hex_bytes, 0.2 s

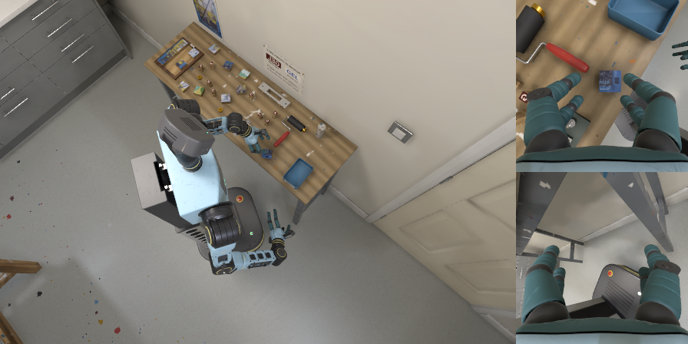R 24 1633 287, 6 54 84, 55 69 -47, 112, tips 19 -66 131, 19 66 131, -19 66 131, -19 -66 131. L -47 1416 617, 52 85 -10, -21 1 -98, 57, tips 19 36 131, 19 -36 131, -19 -37 131, -19 37 132. Base. Camera 2324, -5 95 32, 100 5 0

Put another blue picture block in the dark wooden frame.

8008008008008008000008008008008008008008008008008008008008008008008008008008048008008008008008008008008008008008008AD690800
